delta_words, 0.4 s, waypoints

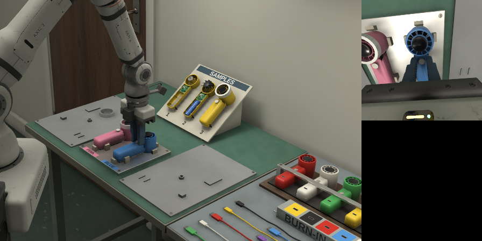R -109 886 1612, 0 100 0, 66 0 -75, 19. Base. Camera 942, 1 45 89, 100 -2 0

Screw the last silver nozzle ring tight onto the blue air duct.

R left 3 up 21 away 5 ccw 2 B500500500
